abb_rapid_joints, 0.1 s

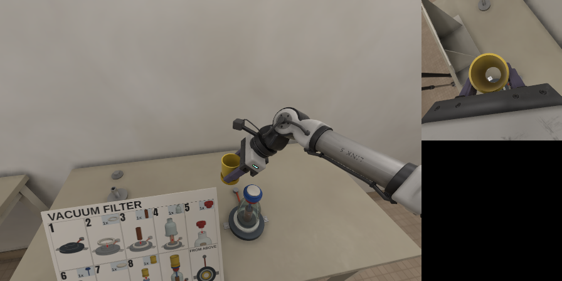R joints 99 108 -86 119 -42 64 -61, 615 -132 251, 19 56 -81, 95 -32 1, 55. Torso joints 662. Base. Camera 255 -15 666, 77 -13 -62, -17 -99 0
MoveAbsJ [99.0,107.8,-86.3,118.5,-41.8,63.9,-60.6], vmax, fine, tool0;
g_MoveTo 54.6;
Set_torso [662.3];
Set_base [0.0,0.0,0.0];

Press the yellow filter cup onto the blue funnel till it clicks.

MoveAbsJ [107.8,108.0,-85.6,120.3,-41.9,63.2,-58.8], vmax, fine, tool0;
g_MoveTo 42.0;
Set_torso [663.3];
Set_base [-0.1,-0.2,0.0];
